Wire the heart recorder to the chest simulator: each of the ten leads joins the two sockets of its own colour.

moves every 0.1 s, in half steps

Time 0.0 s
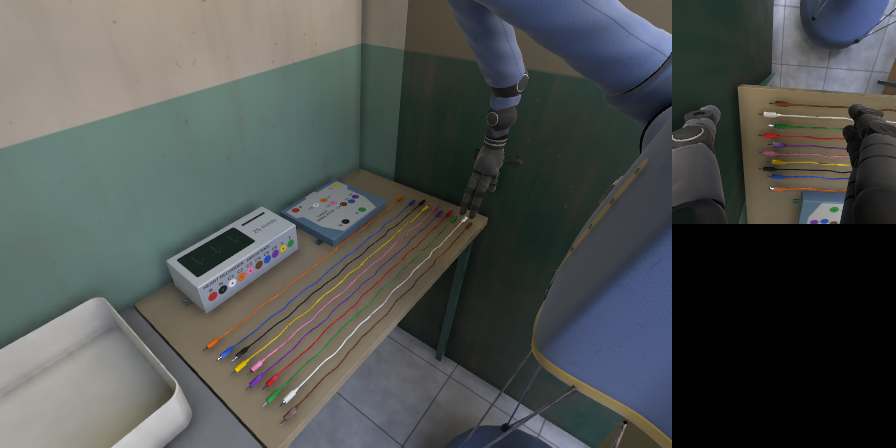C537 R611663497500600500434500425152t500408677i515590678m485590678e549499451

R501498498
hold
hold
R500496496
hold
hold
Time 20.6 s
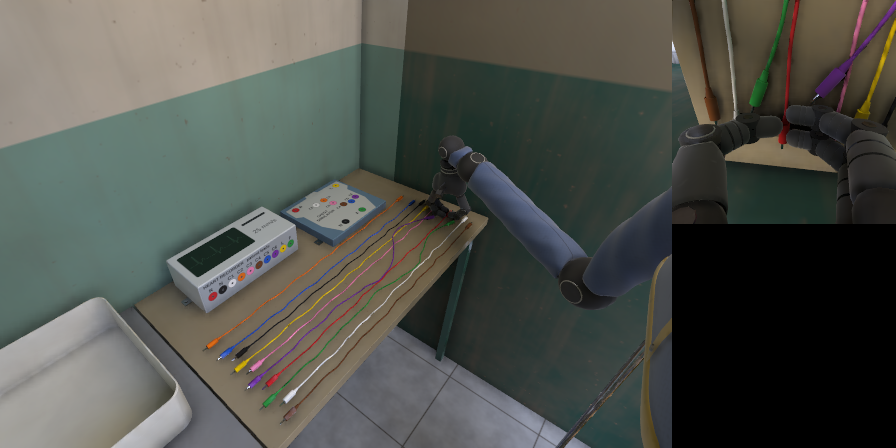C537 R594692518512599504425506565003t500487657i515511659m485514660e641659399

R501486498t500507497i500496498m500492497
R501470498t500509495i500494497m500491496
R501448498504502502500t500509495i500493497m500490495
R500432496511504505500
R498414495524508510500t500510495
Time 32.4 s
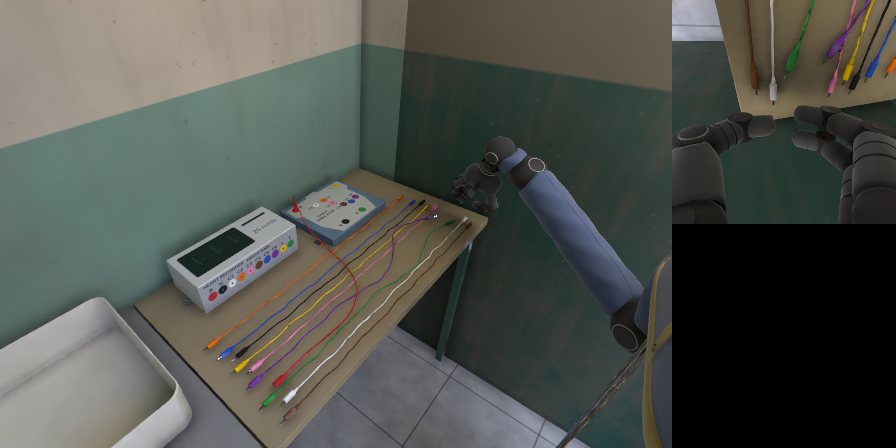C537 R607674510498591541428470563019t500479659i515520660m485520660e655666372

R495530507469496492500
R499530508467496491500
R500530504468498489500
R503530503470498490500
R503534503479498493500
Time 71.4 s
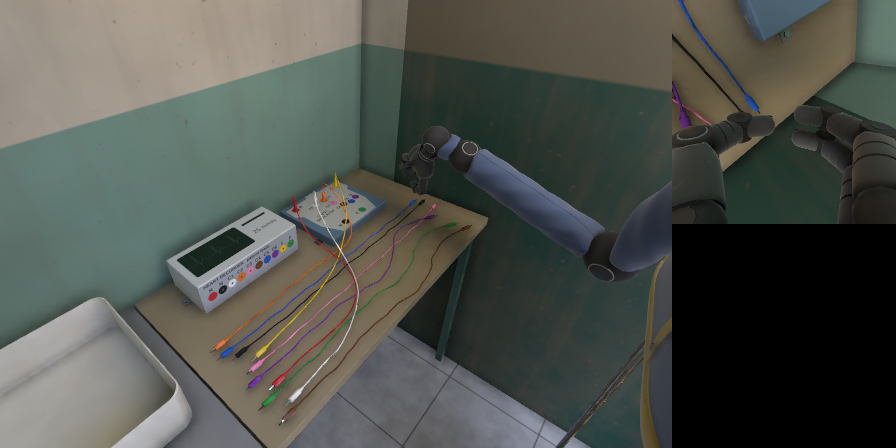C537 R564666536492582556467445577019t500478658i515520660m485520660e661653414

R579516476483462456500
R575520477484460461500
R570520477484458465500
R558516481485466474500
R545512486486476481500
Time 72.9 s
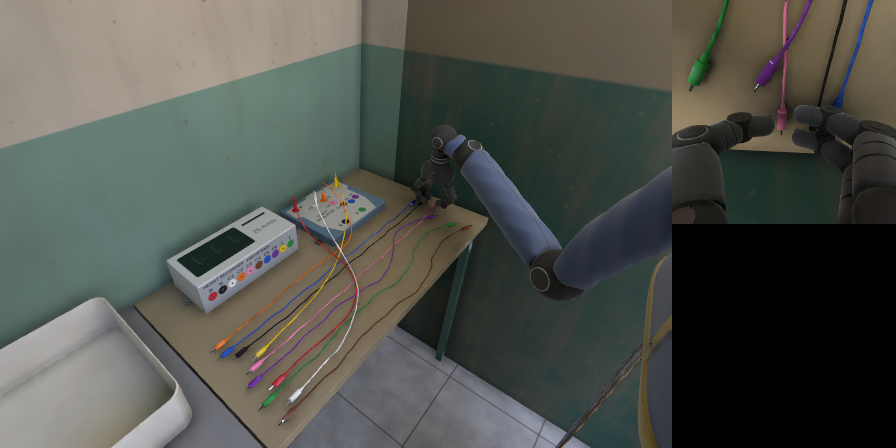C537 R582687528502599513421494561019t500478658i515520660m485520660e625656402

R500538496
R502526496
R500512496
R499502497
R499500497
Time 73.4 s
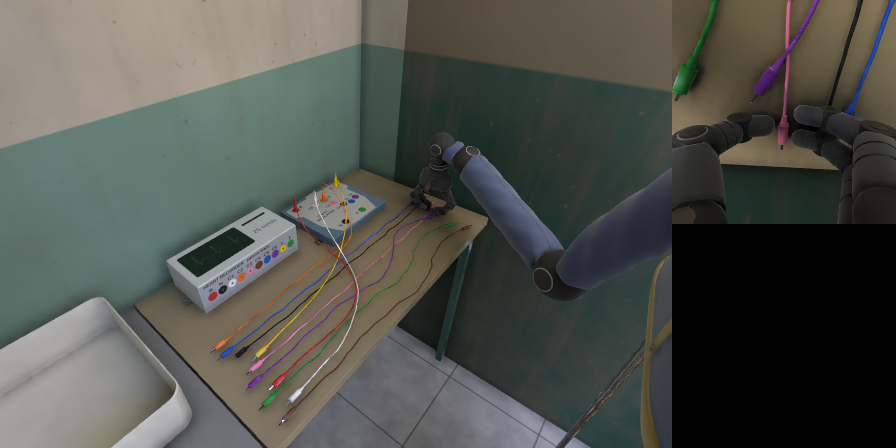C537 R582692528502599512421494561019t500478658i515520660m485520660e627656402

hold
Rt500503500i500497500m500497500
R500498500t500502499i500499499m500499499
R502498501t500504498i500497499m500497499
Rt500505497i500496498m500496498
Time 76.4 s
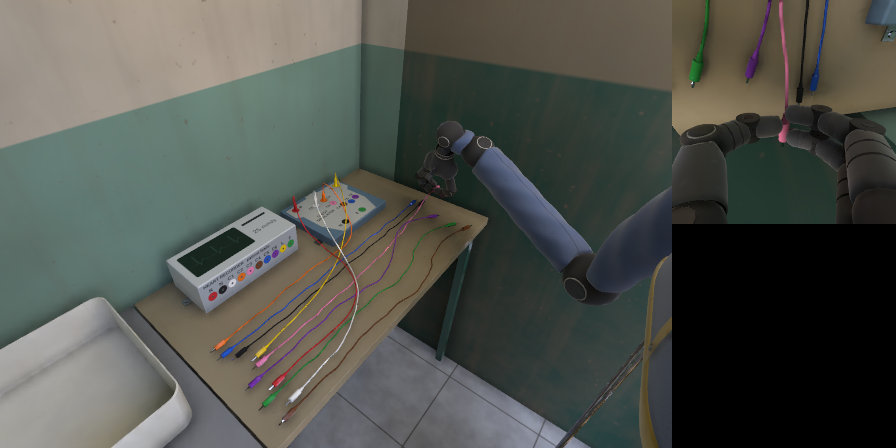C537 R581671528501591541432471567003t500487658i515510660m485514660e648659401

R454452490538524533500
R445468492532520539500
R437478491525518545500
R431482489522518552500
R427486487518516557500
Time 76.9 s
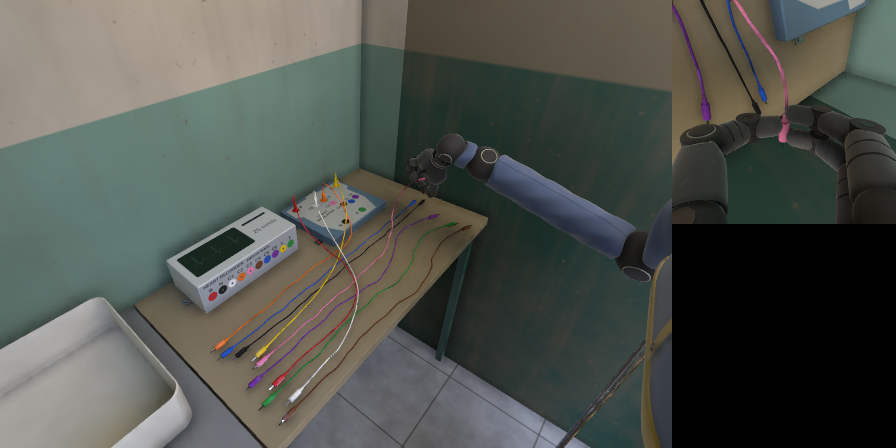C537 R564662527483573566464433565003t500487658i515510660m485514661e681650413

R427486487512514559500
R427488487507510561500
R425488489503508562500
R427488489498506562500e434548408
R428488492494504562500e433538421
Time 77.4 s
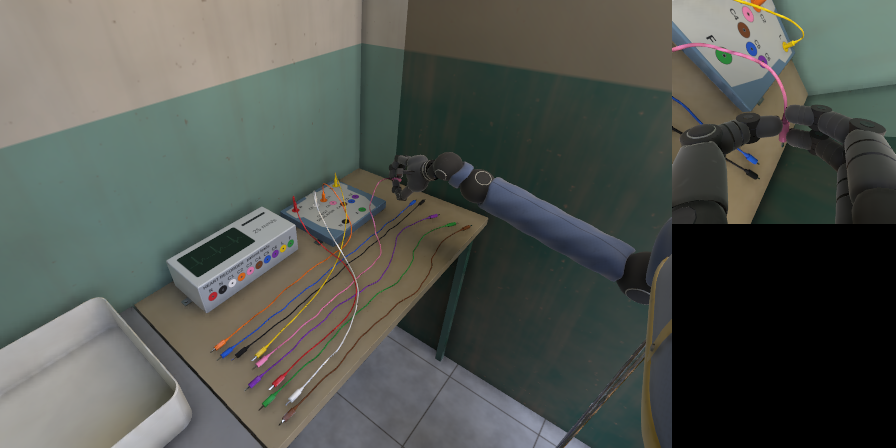C537 R543658524454553572511423563003t500487658i515510660m485514661e673658398

R428488492488500560500e432528435
R427490494485498559500e432520450
R427496494480496559500
R426504496475492557500
R427516498472490553500
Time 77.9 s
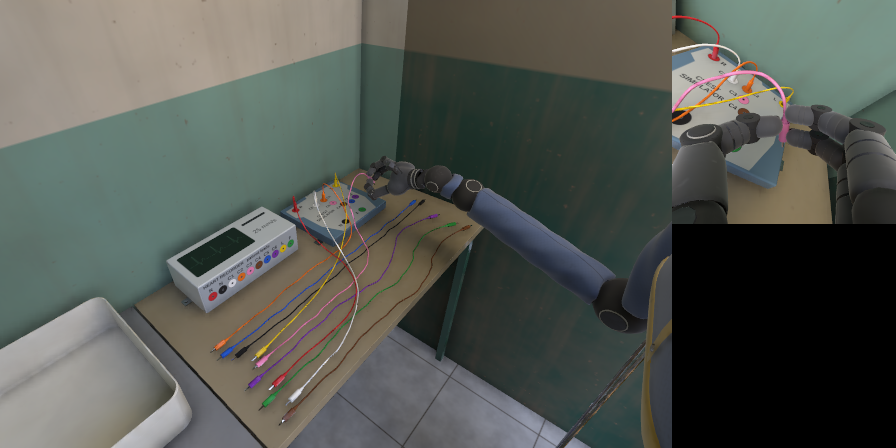C537 R522657524430532563545451575003t500487658i515510660m485514661e654663385

R432530502471488551500
R437540506467486549500
R442548511463484548500
R442548515470486535500
R438542520483492521500
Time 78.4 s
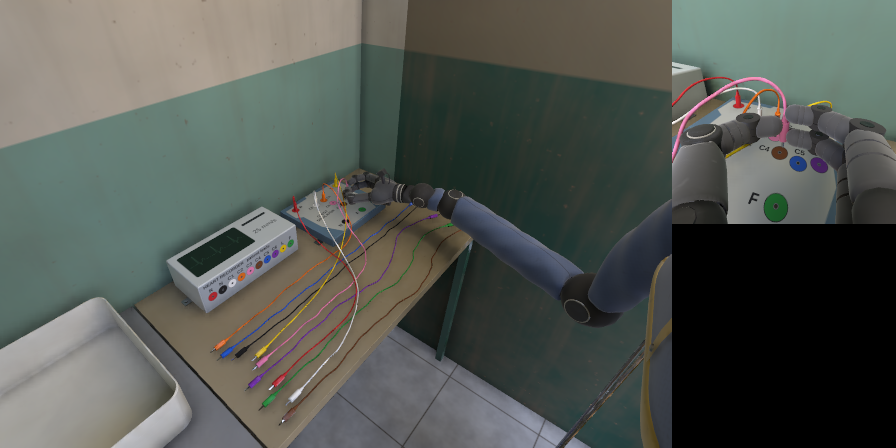C537 R505667526413514547547495588003t500487658i515510660m485514661e637662390

R441526521492496508500
R452514517
R469504511
hold
hold
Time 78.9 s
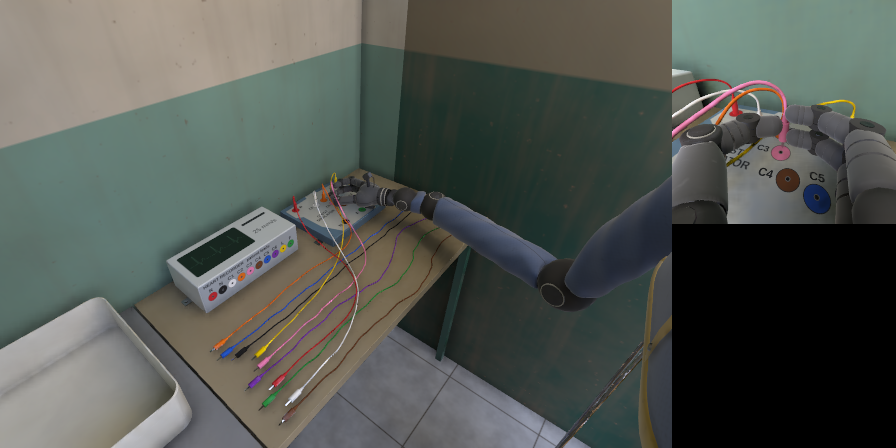C537 R494672531411512545545500589003t500487658i515510660m485514661e628658397

hold
hold
R499500497t500513492i500490494m500487493
R497504497t500514491
R498506495
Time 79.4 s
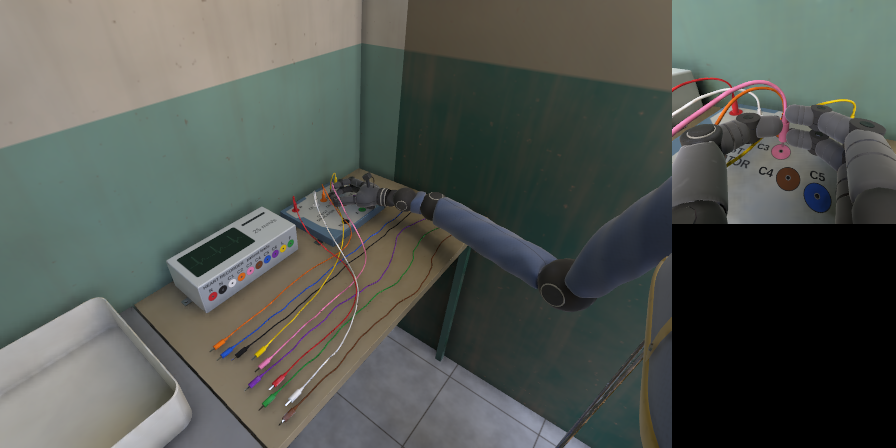C537 R494673531412512545545500589003t500487658i515510660m485514661e628658397

R500506496i500489494m500486493
R500506496
R500506496
R502506496
R502506496
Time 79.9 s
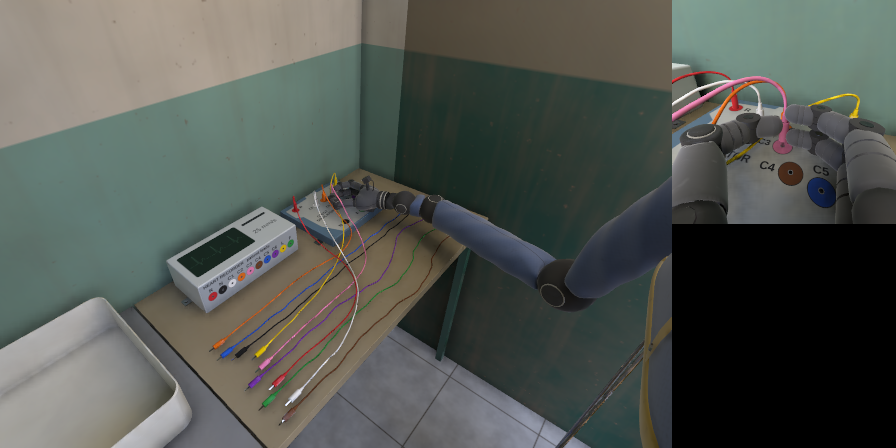C537 R494675531412512545545500589002t500487659i515510660m485513661e628659397

R502506496
R502510496
R502512496
R502512496
R502514496
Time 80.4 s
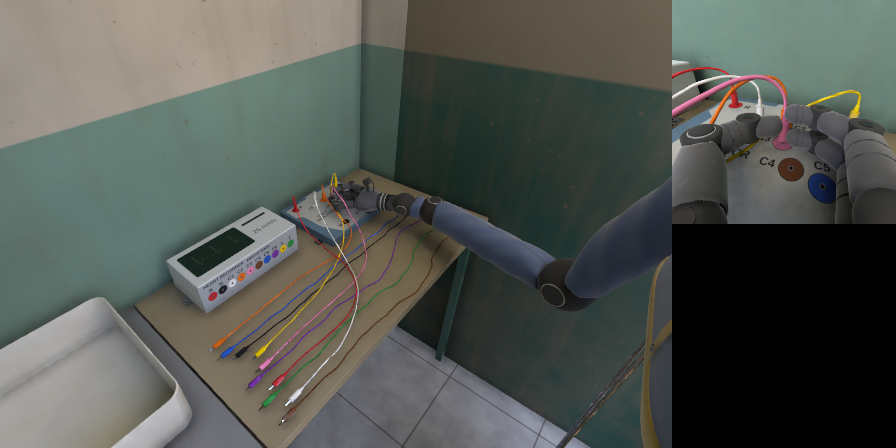C537 R494677531411512545545500589002t500487659i515510660m485514661e628658397

R502516496
R502518496
R502518496
R502516496
hold
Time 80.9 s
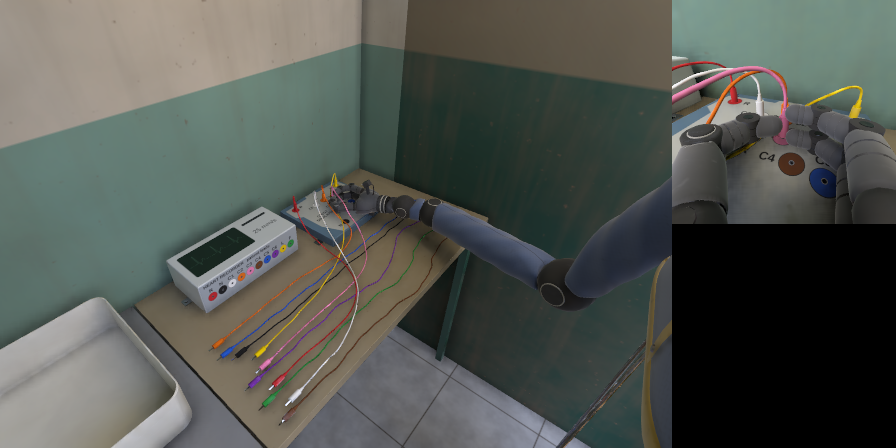C537 R494679531411512545545500589003t500487659i515511661m485513661e628658397

hold
R502506496t500517488i500486491m500484491
R502502496t500520487i500485490m500482490
Rt500514491i500490493m500487493
Rt500504496i500499497m500496497
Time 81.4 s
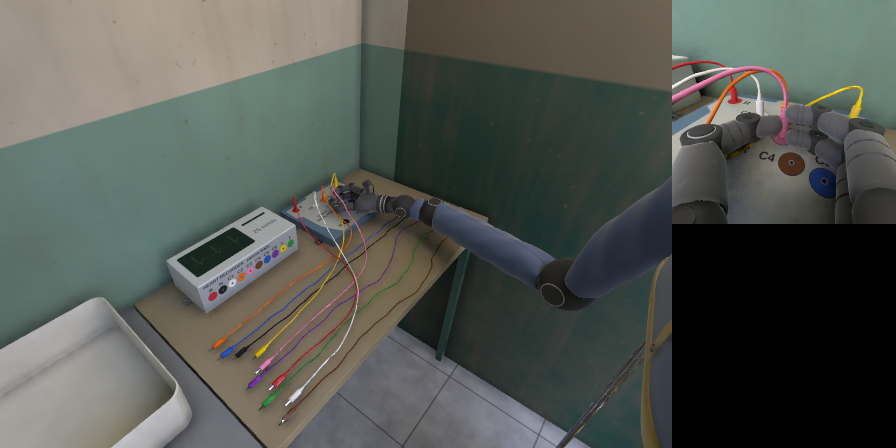C537 R494679531412512545545500589003t500487659i515511661m485513661e628658397

Rt500496499i500506499m500503499
Rt500495500i500507500m500504499
Rt500494501i500507501m500505500
R504500495t500497501i500504501
Rt500499500i500501500m500505501
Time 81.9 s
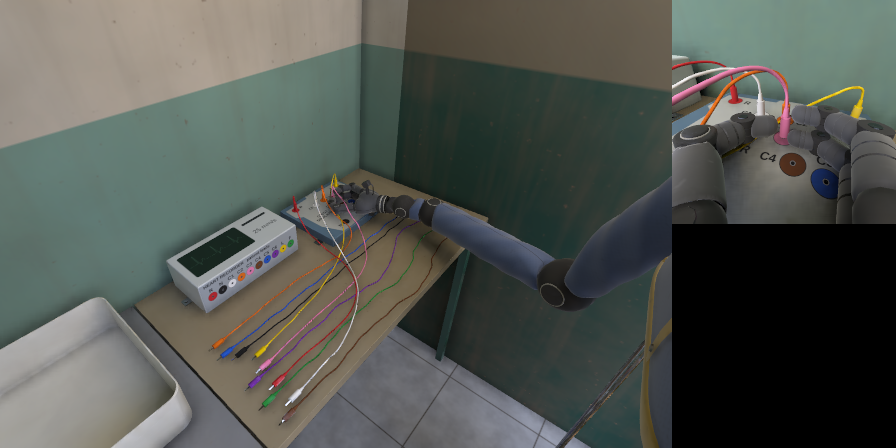C537 R493679530412512545545500589013t500481659i515518660m485516659e628658397

Ri500499500
R502492501
R502484501t500505500i500496500m500498501
R502484501i500495500m500496500
Rt500505500i500495500m500495500
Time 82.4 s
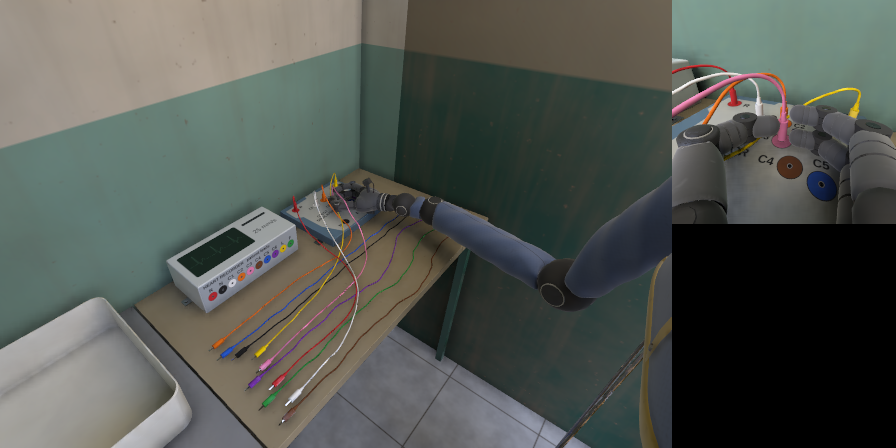C537 R494677531412513545545500589008t500485659i515515660m485516660e628658397

Rt500499500i500495500m500495500
Ri500495500m500495500
Ri500495500m500495500
Ri500495500m500500499
Ri500495500
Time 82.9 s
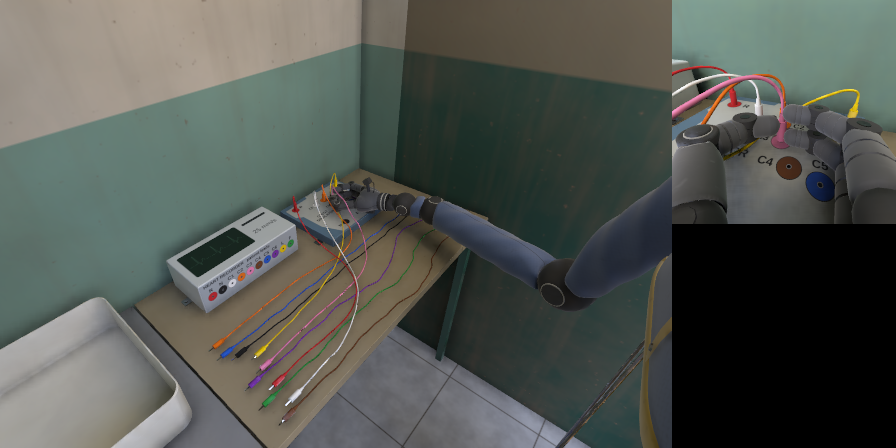C537 R494677531412512545545500589003t500483659i515507660m485511661e628658397

Rt500501499i500500499m500498499
Rt500509496i500494496m500492497
Rt500516491i500489492m500486494
Rt500521486i500483489m500482489
Rt500521486m500481489
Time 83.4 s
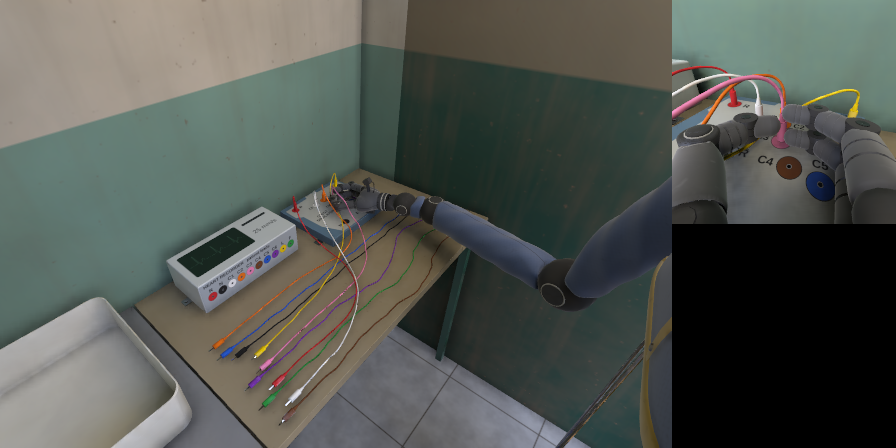C537 R494677531412513545545500589002t500484659i515507661m485511661e628658397

Rt500521486i500482488
hold
Rt500522485m500480488
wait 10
R499500497
R499502497
R499506497
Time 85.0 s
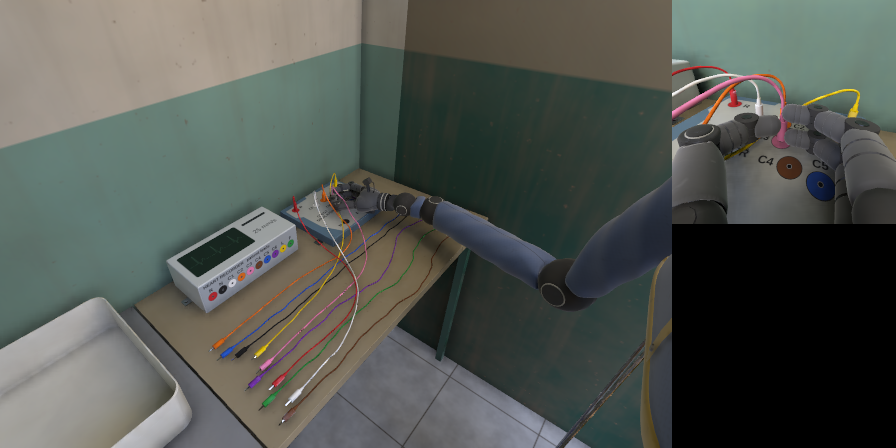C537 R494677531412512545545500589002t500485659i515507661m485512661e628658397

R499510497
R499514497
R499518497
R499520497
R499518497
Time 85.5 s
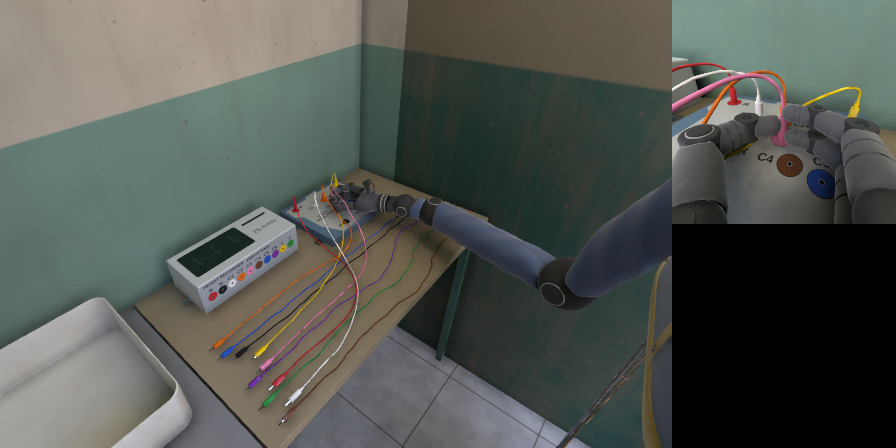C537 R494678531411512545545500589002t500485659i515507661m485511661e628658397

R499520497
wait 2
R500520496
R502520494
R502512494
R502504494m500480488
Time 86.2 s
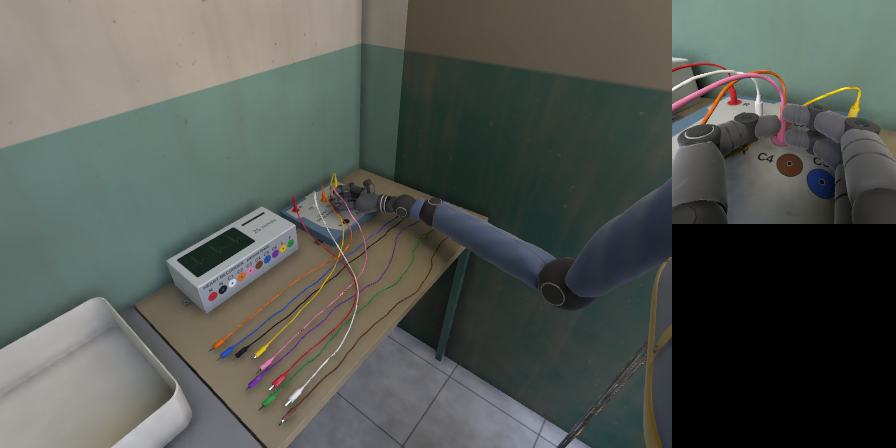C537 R494678531411512545545500589002t500485659i515507661m485511661e628658398

R502502494t500516489i500488491m500486491
Rt500505496i500501496m500497496
Rt500496500i500510499m500506499
Rt500495500i500511499m500507499
Rt500494500i500509500m500507500
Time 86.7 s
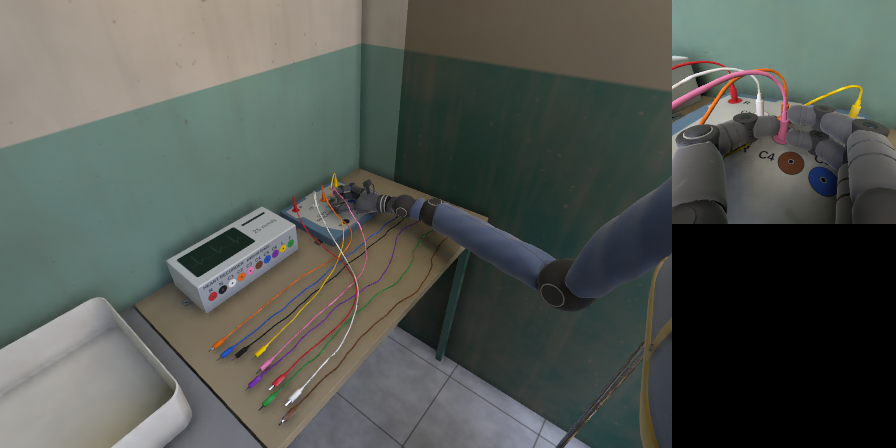C537 R494679531411513545545500589009t500483658i515515660m485514659e628659397

Rt500497500i500504500m500506501
Rm500505501
R503494497t500498500i500502500m500506501
R522482489
R541466480500502500500m500504501
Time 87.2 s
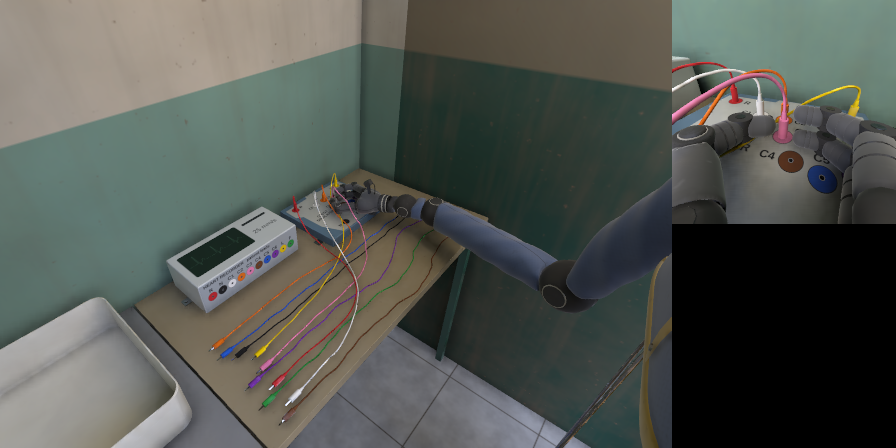C537 R496678530412513545545500589020t500479658i515520660m485522660e630659395

R550438473510510496500m500499500
R551418471521516491500m500497500
R567422469527520483500
R590438470530524475500
R608466469529524466500e573516433
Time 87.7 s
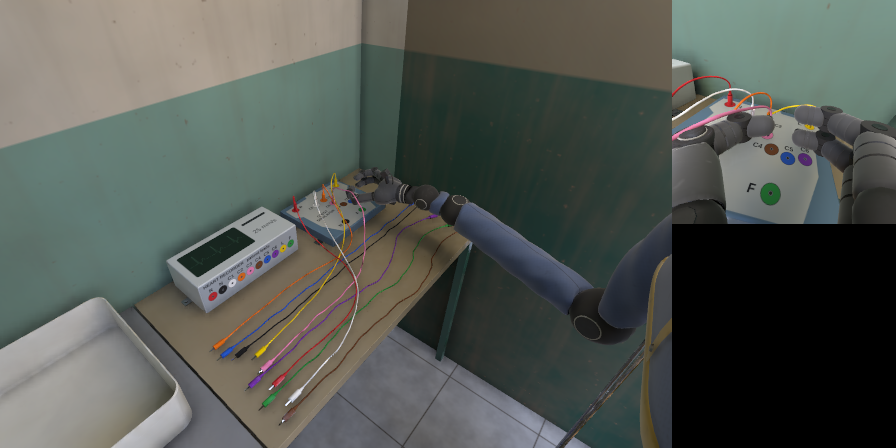C537 R514661522421515560556478580020t500478658i515520660m485520660e642665377

R617492468526522457500
R620506471524520447500
R620510471521518439500
R616508470515516437500
R615508472509512437500
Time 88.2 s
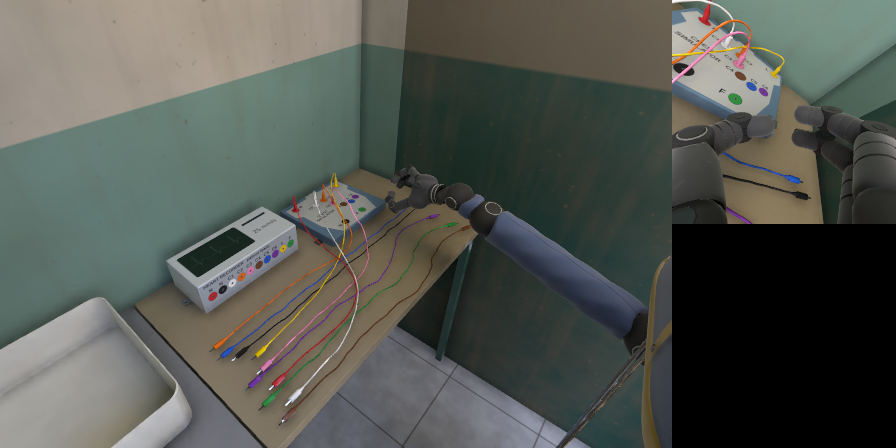C537 R546662514446535576546437562020t500478658i515521660m485520660e663666363

R617510473501506434500
R617510473493500432500
R616510474486492434500
R616514476478484433500
R611514477473478435500
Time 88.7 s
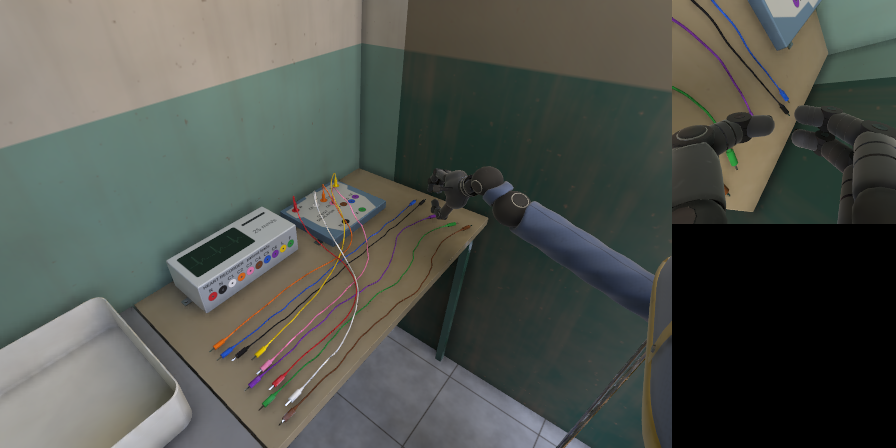C537 R578666507473565571500427568020t500478658i515521660m485520660e684662371

R607514477467474439500
R593516478466474445500
R576516479467478454500
R560512486471484466500
R548510489476488475500
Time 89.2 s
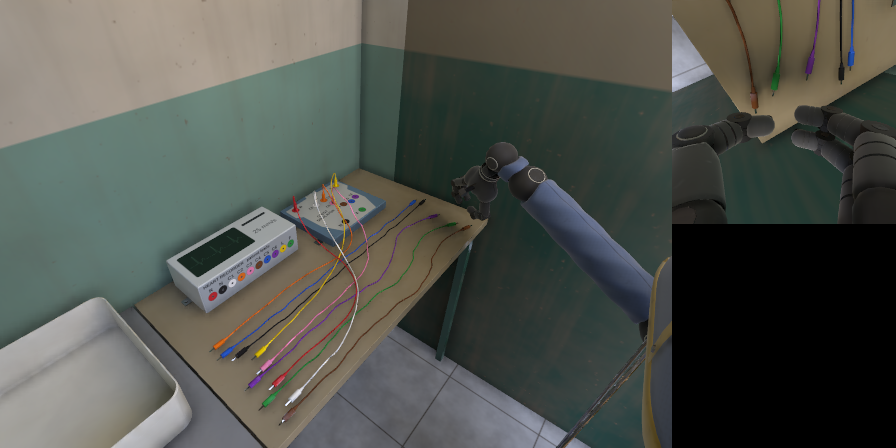C537 R602671501495589545457457580020t500478658i515521660m485520660e669665368

R527506492485494485500
R510500497
hold
hold
R502514501487500495500
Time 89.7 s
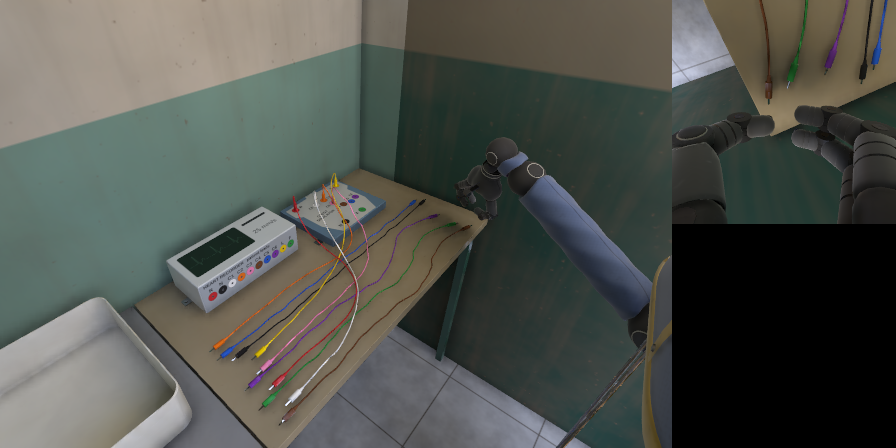C537 R606673500500592539452466581020t500478658i515521660m485520660e666665370

R503528503475500492500
R500534504469500492500
R501532503470500490500
R501532503470500490500
R504532502471500490500
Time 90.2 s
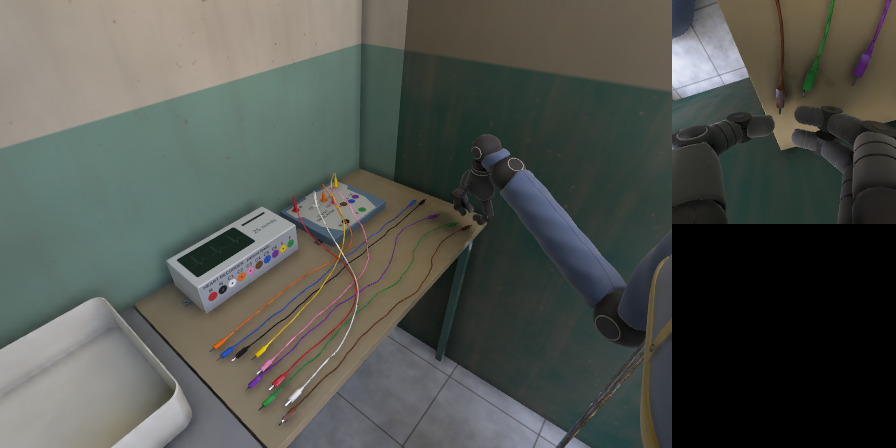C537 R607682501507599513451492587020t500478658i515521660m485520660e651665379

R503534499483500495500
R503538499
R502532496498500499500
R500522496
R492510492
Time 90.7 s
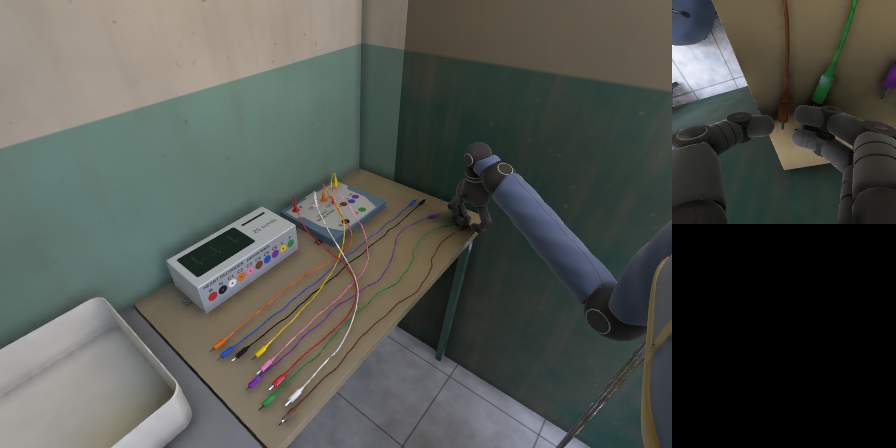C537 R607692501510599504451501587020t500478658i515520660m485520660e649664381

R485502489
R480498485i500500501
R480498485
R480498485
R480498485
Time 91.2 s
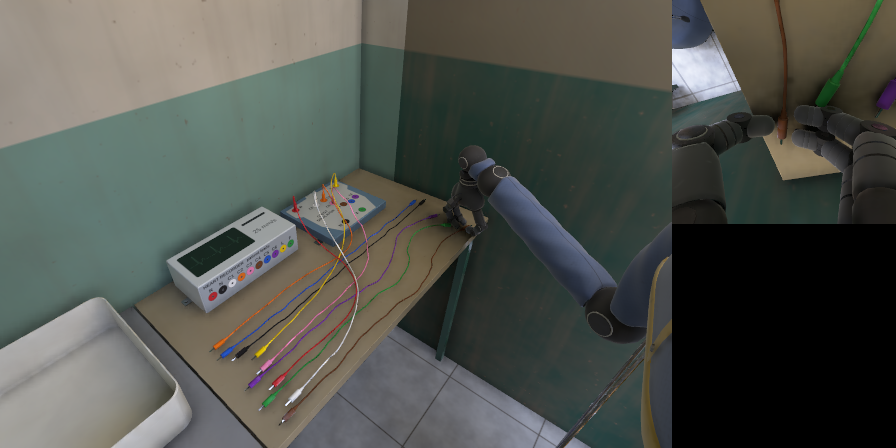C537 R602692498510599505451501587020t500478658i515520660m485520660e649665380

R480498485
R481496488
R492490494i500500501
R503486499
R512492503
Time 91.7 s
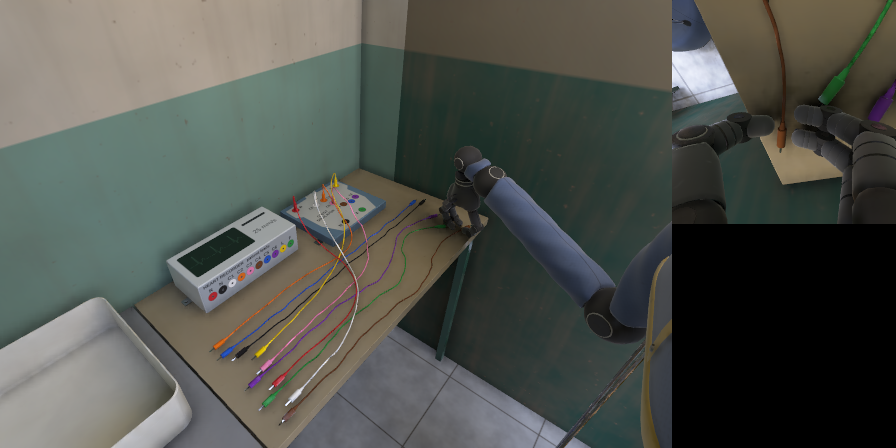C537 R599691497510599505451501587020t500478658i515520661m485520660e648665380

R513500505i500500499
R509504504
R503506499
hold
hold
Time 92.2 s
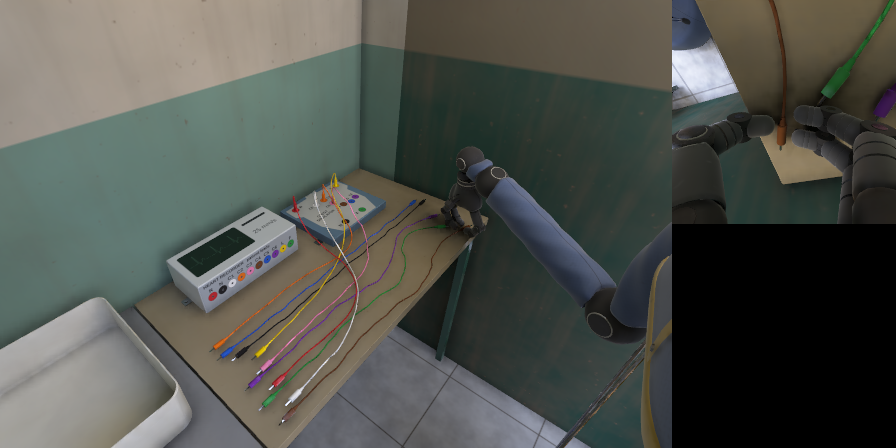C537 R601693498510599505451501587019t500478658i515520659m485520660e648665380

R501498498i500500501
hold
Rt500504500i500497501m500497500
R503496497502500501500t500502499i500499500m500498499
R505496498t500504498i500498499m500497498
R503496497t500505498i500496498m500495498
Rt500506498i500495498m500495498
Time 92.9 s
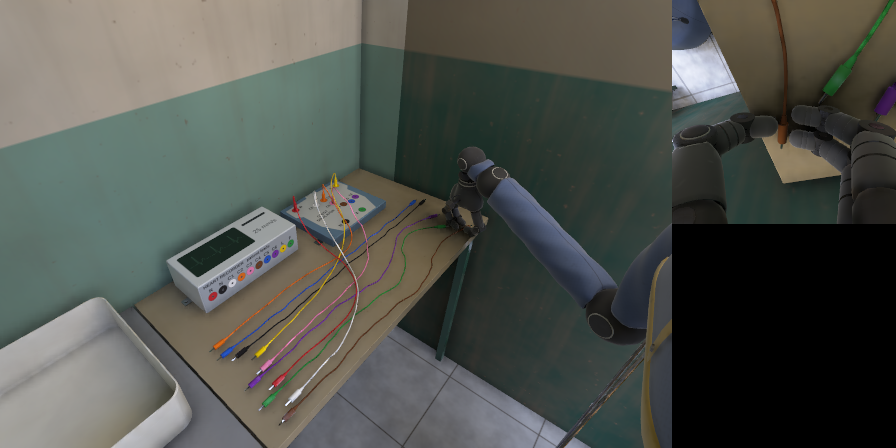C537 R601693498509599505451500587012t500483657i515517659m485516659e649665379

Rm500496499
Rt500501502i500497502m500497502
R501496498t500496502m500502502
Rt500496502i500497502
Ri500496500
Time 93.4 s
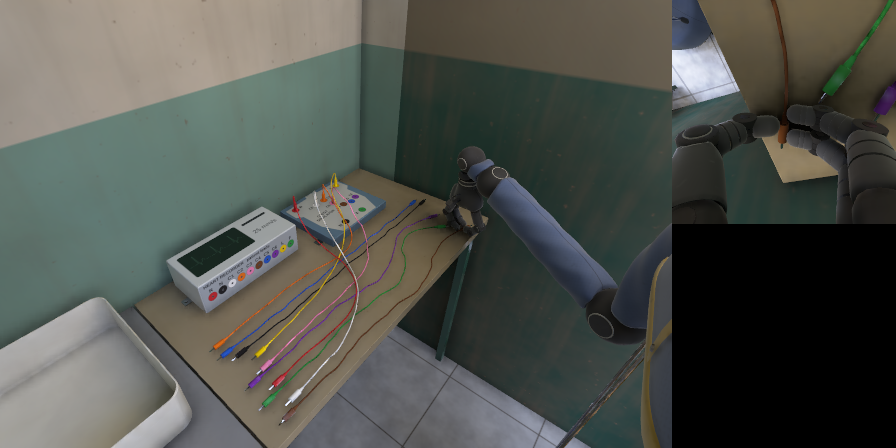C537 R601692498509599505451500587008t500483658i515512660m485515660e649665379

Ri500495500
Rt500503499i500499499m500498499
Rt500506498i500498498m500495498
Rt500505500i500495500m500495500
Rt500499501i500496501m500496501
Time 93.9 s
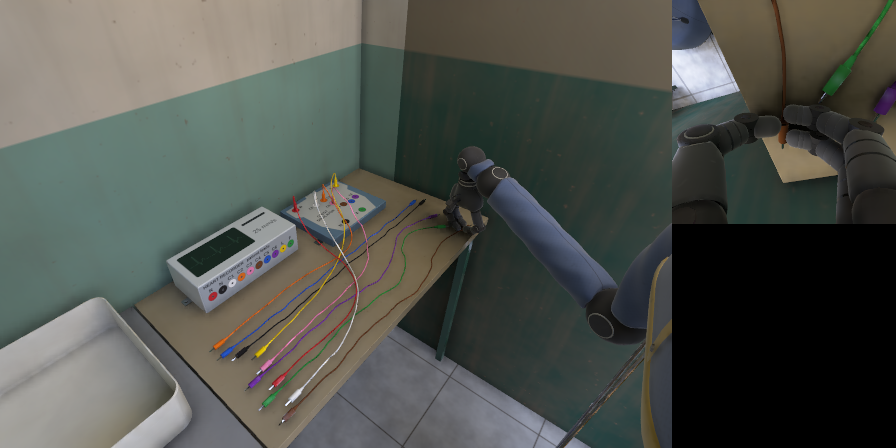C537 R601692498509599505451500587003t500485658i515508660m485513659e649665379

Rt500502500i500499500m500499500
Rt500504498i500498498m500498498
hold
hold
Rt500504499m500497499
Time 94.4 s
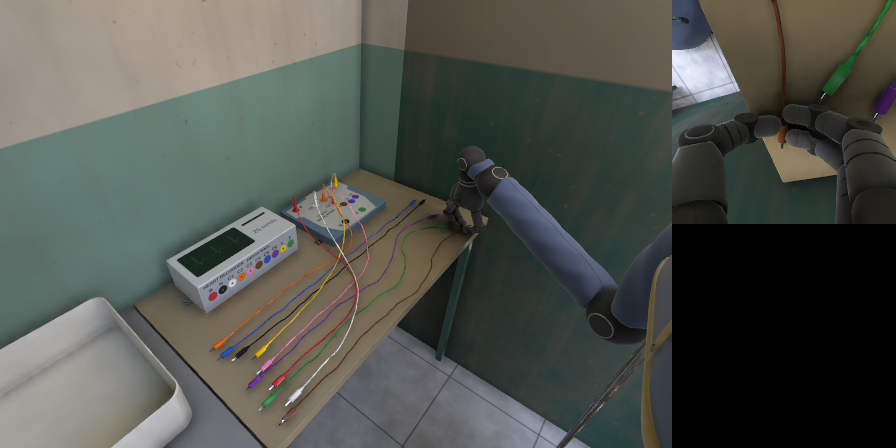C537 R601692498509599505451500587003t500485658i515508660m485513660e649665379

Rt500505498i500497498
R501496498i500496498m500496498
R501486498t500506498
R499472497502500501500t500506497i500495498m500495498
R499452497506500500500i500495497
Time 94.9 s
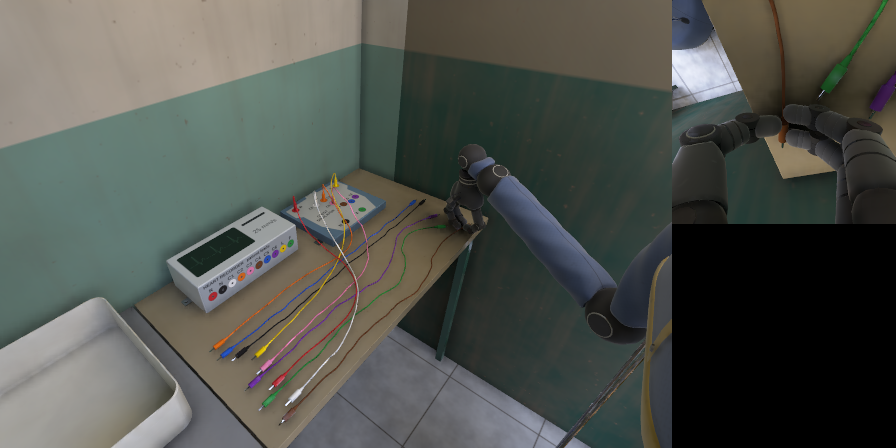C537 R601690498509599506451500587002t500486659i515508660m485513660e648665380

R502436496515498500500t500507496i500494497m500494497
R502420496533498503500
R495410496553498509500t500508495i500493496m500493496
R472414499556502517500
R446430506550504525500
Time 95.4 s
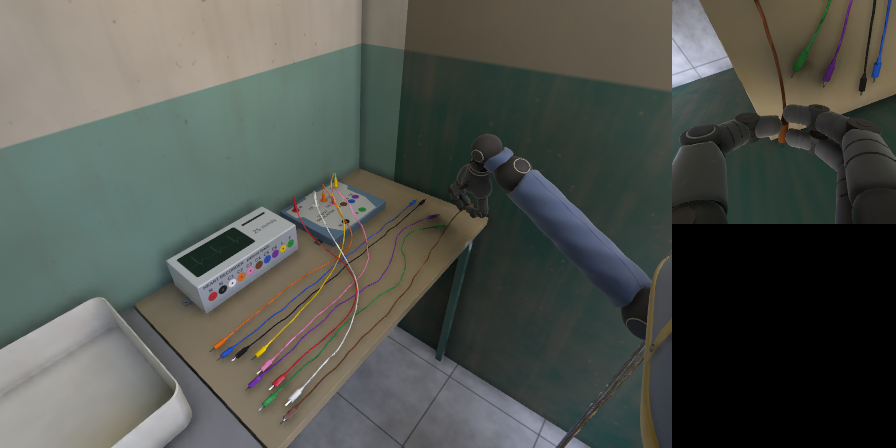C537 R599669498504592539451468581002t500486659i515508661m485513660e671663379

R423454514540508534500t500509495i500492496m500492496
R413474518533510542500
R408484518525512549500t500510494i500491495m500491496
R408486518521514554500e532486517
R407486516516514561500t500512493i500490494m500490495e501504487
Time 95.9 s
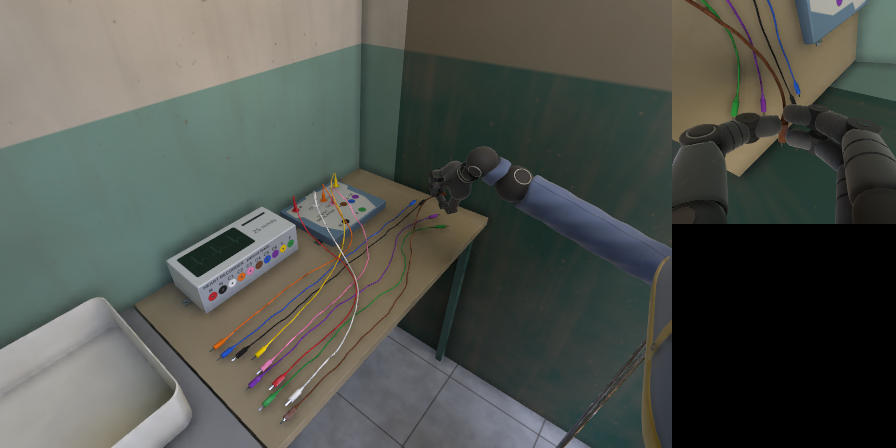C537 R575662504479574564480432571002t500486659i515508661m485513661e694654394

R408484518513512564500e458530439
R407486516511510567500e427548403
R404488517510506569500e426542407
R407490520508502570500e434530430
R407490522503498571500e437522454
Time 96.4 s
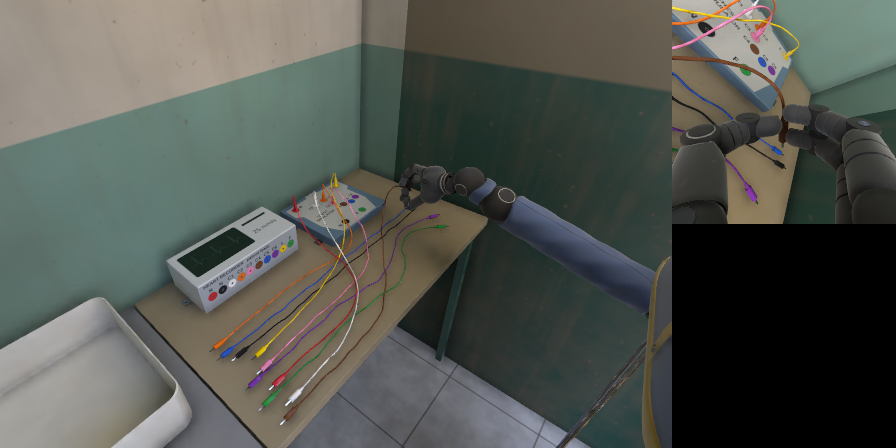C537 R549657510447544573529429564002t500486659i515508661m485513661e678662377

R408494523496496568500e439514481
R408502523489492565500e435510499
R410516525478488560500
R416532526468488556500
R420546527458488554500
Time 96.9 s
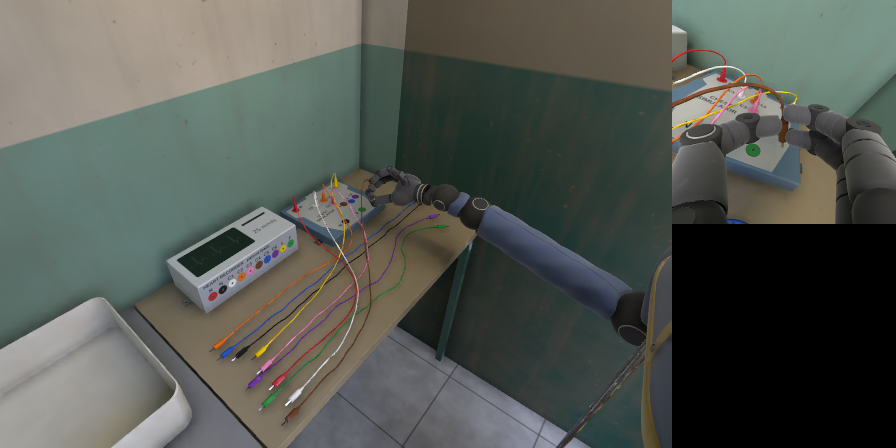C537 R524660518425518564556466575002t500486659i515508661m485513661e659665377

R426556528452488549500
R433548531466490531500
R440536531484496513500
R449522529
R459512522
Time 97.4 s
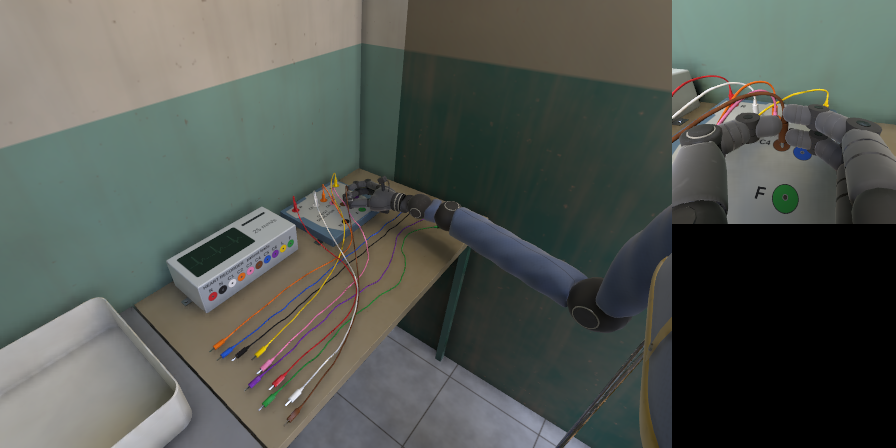C537 R506671527417512555555500583002t500486659i515508661m485513661e640663387

R476502512500500500500
hold
hold
hold
Rt500513492i500489494m500489494
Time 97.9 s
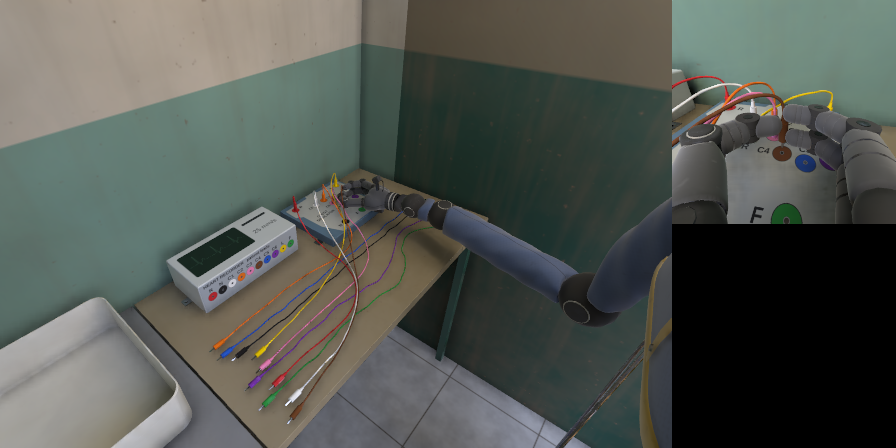C537 R503672528417512555555500583002t500486659i515508661m485513661e638662389

R501500498498500499500t500515491i500487493m500487493
R503504499497500501500i500487492
R503506497497500501500t500515490
R502508496
R502508496
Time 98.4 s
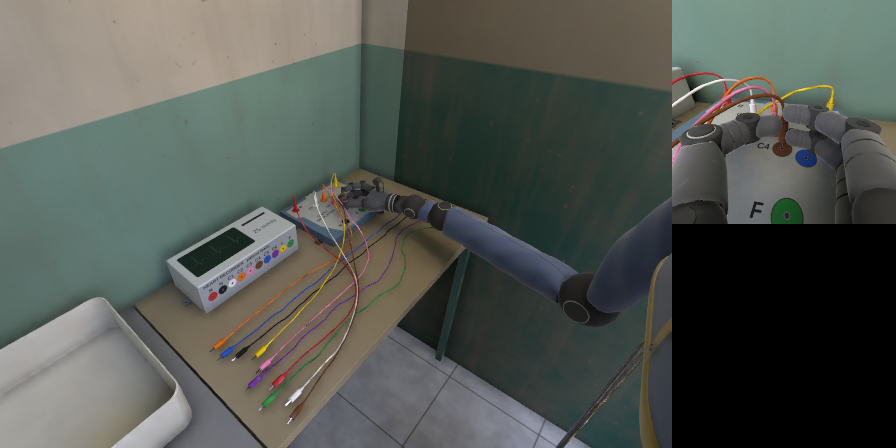C537 R503674529417513555555502583002t500486659i515508661m485513661e638662389

R502506496
R502506496
R502510496
R502512496
R502514496
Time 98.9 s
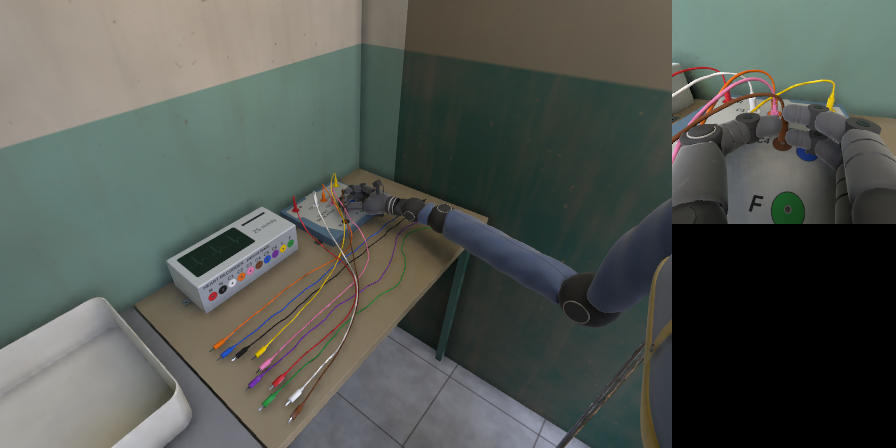C537 R503676528417512555555502583002t500486659i515508661m485513661e637662389

R502514496
R502518496
R502522496
R502520496
hold
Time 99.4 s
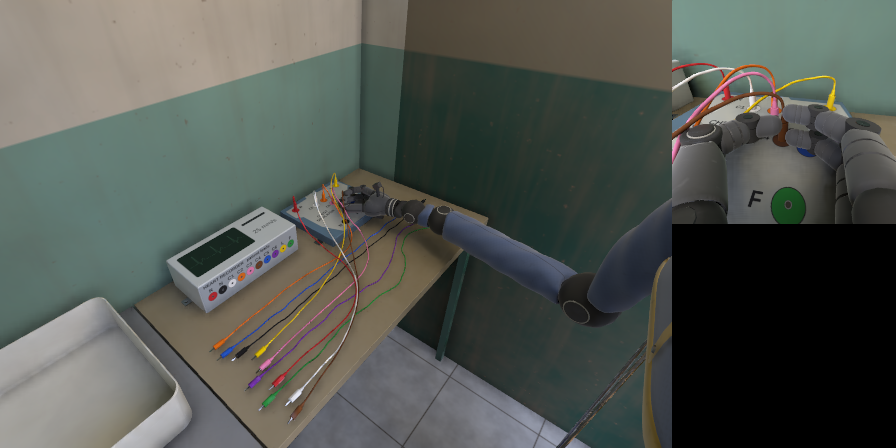C537 R503678528417512555555502583002t500486659i515508661m485513661e637662389

hold
R502510496
R502504496
Rt500511493i500492495m500491495
Rt500502497i500503498m500499498
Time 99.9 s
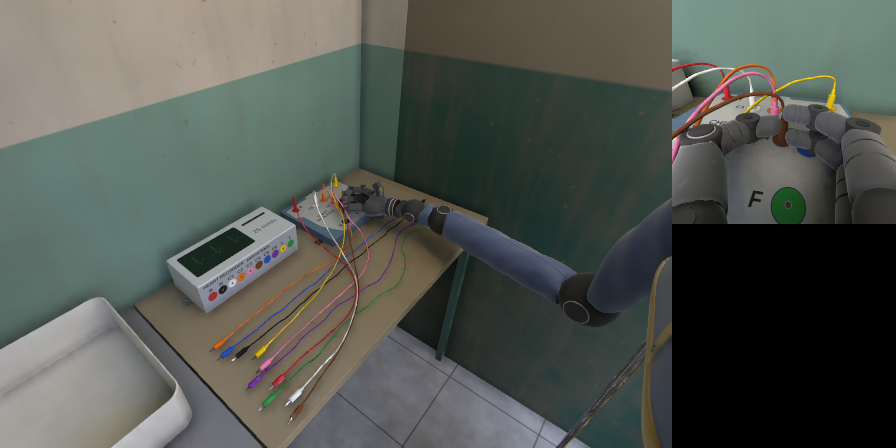C537 R503678528417513555555502583002t500486659i515508661m485513661e637662389

Rt500495499i500509499m500505499
Rt500494500i500511500
R501496498t500494500i500508500m500506500
Rt500498500m500506501
Ri500501500
